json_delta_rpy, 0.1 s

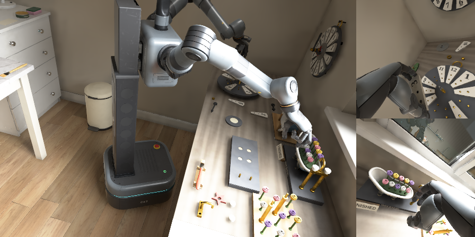R 451 -607 949, 0 -1 -100, 64 -77 1, 38, tips 16 19 123, 26 74 124, 6 74 125, -13 40 67. L 598 111 962, 0 0 -100, -86 -51 0, 89, tips 17 7 123, 28 -99 125, 6 -99 125, -14 -43 57. Base. Camera -272 -1142 1530, 32 73 -60, 95 -29 15

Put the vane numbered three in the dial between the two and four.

{"right": {"grip": 0.40}, "left": {"position": {"x": 0.5, "y": -8.6, "z": -0.7}, "rotation": {"roll": -0.4, "pitch": -0.1, "yaw": -11.1}, "grip": 0.77}}
